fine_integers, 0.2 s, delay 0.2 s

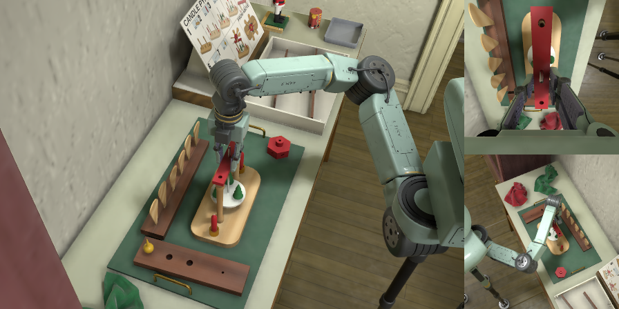R 646 -178 999, 0 0 -100, -97 23 0, 27. Base. Camera 589 618 1910, 4 -66 -75, -100 -9 3
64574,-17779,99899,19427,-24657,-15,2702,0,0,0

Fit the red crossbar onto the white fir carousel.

64644,-17834,98133,19418,-24664,-19,0,-9,5,0
